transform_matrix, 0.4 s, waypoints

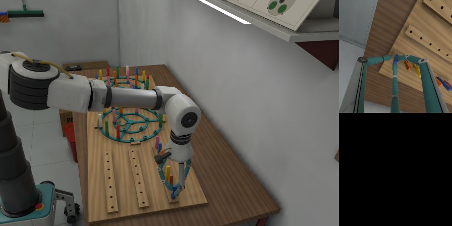R 649 -516 76, 0 0 -100, 1 100 0, 16, tips 0 -20 199, 11 4 199, -10 4 199. Base. Camera 436 -1111 769, 24 81 -54, 97 -24 7
matrix: -1.000 0.006 -0.001 0.649 0.006 1.000 0.000 -0.516 0.001 0.000 -1.000 0.076; gripper: 0.016; thumb: 0.000 -0.020 0.199; index: 0.011 0.004 0.199; middle: -0.010 0.004 0.199
base: 0.000 0.000 0.000

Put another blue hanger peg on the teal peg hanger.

matrix: -1.000 0.006 -0.001 0.648 0.006 1.000 0.000 -0.512 0.001 0.000 -1.000 0.136; gripper: 0.001; index: 0.004 0.004 0.196; middle: -0.003 0.003 0.197
